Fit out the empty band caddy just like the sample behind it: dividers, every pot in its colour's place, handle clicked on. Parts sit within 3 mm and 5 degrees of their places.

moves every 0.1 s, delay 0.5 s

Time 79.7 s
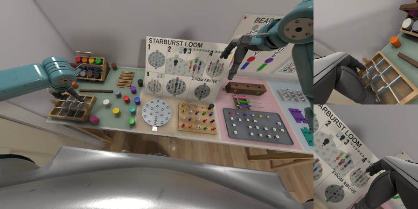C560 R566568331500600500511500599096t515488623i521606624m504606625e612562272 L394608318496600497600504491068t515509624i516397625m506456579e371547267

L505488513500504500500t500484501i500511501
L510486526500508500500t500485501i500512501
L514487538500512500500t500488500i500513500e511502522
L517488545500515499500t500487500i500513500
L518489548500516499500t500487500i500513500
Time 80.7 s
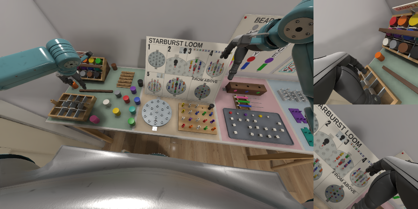C560 R566568331500600500511500599096t515488623i521606624m504606625e612562272 L402600339497600497595502468034t515486624i516418625m506456574e377549279

L518491549502516499500t500495499i500507499m500500497e524496523
L518493549501517499500t500499500i500501500m501500500e526497522
L518496549501517499500i500498500m500500501e528497521
L517503546502515499500
L516511542502514499500
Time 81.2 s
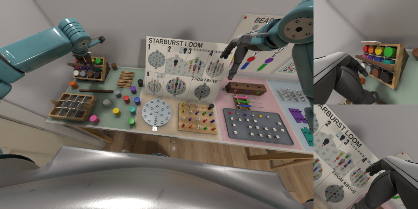C560 R566568331500600500511500599096t515488623i521606624m504606625e612562272 L411595366498600498581501441027t515483624i516425625m506456574e389549292

L512522534501512500500
L509532525501508500500i499500500
L505539514501504500500
L502540506501502500500
L500534502
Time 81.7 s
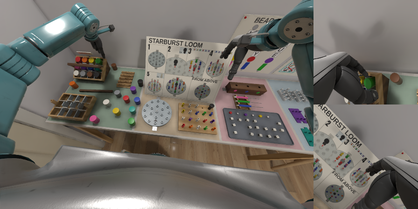C560 R566568331500600500511500599096t515488623i521606624m504606625e612562272 L421595391499600499561500421026t515482624i516425625m506456574e405548304

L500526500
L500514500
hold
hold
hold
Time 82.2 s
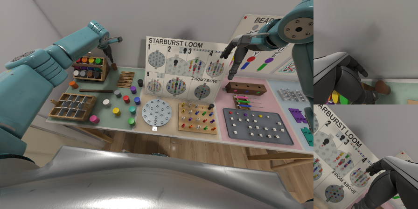C560 R566568331500600500511500599096t515488623i521606624m504606625e612562272 L423613398499600499554500416026t515482624i515425625m506456574e417555307

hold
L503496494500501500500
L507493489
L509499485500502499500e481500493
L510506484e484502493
